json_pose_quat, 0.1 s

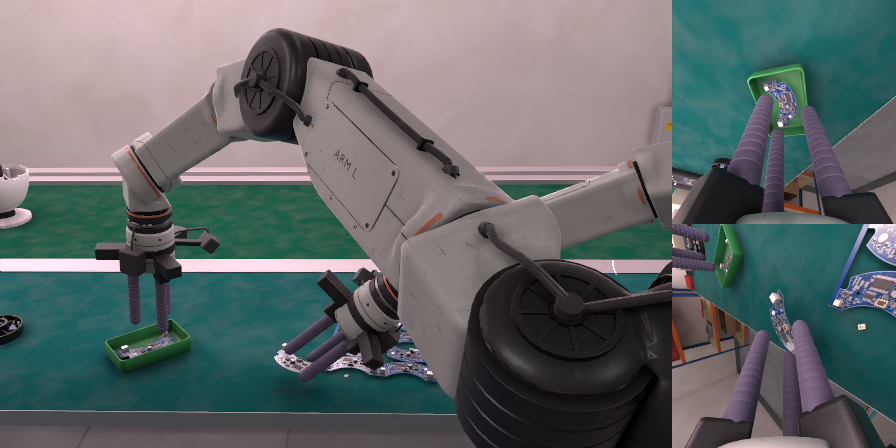R 553 441 51, 12 72 -68, 80 -48 -37, 34. L 652 680 63, 3 8 -100, -77 -63 -7, 41. Camera -307 362 616, 92 3 -38, 3 -100 -1
{"right": {"position": [0.553, 0.441, 0.051], "rotation": [0.327, -0.830, -0.392, -0.226], "gripper": 0.034}, "left": {"position": [0.652, 0.680, 0.063], "rotation": [0.042, -0.902, 0.429, 0.003], "gripper": 0.041}}

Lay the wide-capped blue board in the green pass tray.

{"right": {"gripper": 0.029}, "left": {"position": [0.652, 0.679, 0.092], "rotation": [0.041, -0.902, 0.429, 0.003], "gripper": 0.081}}
